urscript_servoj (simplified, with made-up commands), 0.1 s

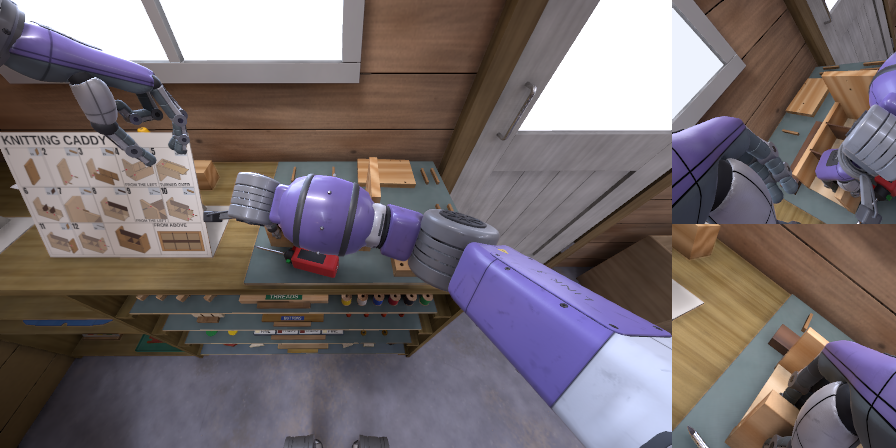R joints 87 -1 -79 84 25 -89 76, 515 140 73, 0 0 -100, 100 4 0, 10, tips 17 33 124, 23 58 125, 9 57 125, -10 43 56. L joints 102 71 -45 118 95 -85 12, 442 242 334, 0 0 -100, -82 58 0, 24, tips 15 -27 124, 24 -66 125, 7 -67 125, -10 -40 66. Torso joints 440. Base. Head 0 49. Camera 161 0 500, 66 0 -75, 0 -100 0
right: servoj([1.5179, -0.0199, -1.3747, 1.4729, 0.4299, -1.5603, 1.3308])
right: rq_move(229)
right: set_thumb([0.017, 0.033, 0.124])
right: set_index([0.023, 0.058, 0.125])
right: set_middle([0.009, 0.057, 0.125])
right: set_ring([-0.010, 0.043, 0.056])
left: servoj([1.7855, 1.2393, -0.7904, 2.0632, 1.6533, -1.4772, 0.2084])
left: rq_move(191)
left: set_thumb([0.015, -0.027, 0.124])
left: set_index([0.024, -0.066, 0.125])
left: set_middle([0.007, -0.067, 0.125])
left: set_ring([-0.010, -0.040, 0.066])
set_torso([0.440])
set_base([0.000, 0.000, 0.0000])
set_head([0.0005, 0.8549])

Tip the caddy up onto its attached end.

right: servoj([1.5186, -0.0326, -1.3747, 1.4557, 0.4267, -1.5538, 1.3284])
right: rq_move(255)
right: set_thumb([0.020, 0.068, 0.107])
right: set_index([0.021, 0.041, 0.118])
right: set_middle([0.005, 0.041, 0.116])
right: set_ring([-0.010, 0.042, 0.057])
left: servoj([1.7856, 1.2398, -0.7897, 2.0623, 1.6542, -1.4766, 0.2076])
left: rq_move(190)
left: set_thumb([0.015, -0.028, 0.124])
set_head([-0.0023, 0.8519])
